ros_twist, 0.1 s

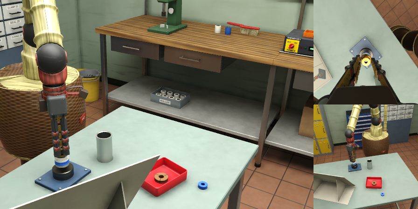R 330 -483 120, 0 0 -100, -53 85 -1, 36. Camera 789 -1364 704, -17 89 -42, 98 19 2

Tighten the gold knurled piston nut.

twist: {linear: {x: 0.000, y: -0.003, z: 0.000}, angular: {x: -0.03, y: -0.01, z: 2.06}}
gripper: {position: 0.036}
